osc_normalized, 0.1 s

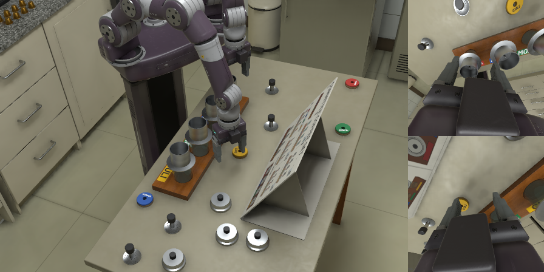R 451 -72 67, 0 -1 -100, -17 -98 1, 75. L 280 92 192, 0 -1 -100, 0 -100 1, 75. Base. Camera 1329 -721 1137, -62 40 -67, 59 81 -7

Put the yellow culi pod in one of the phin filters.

[-0.047, 0.102, -0.039, 0.000, 0.000, 0.000, -0.60, -0.007, 0.155, 0.014, 0.000, 0.000, 0.000, -0.60, 0.000, 0.000, 0.000]
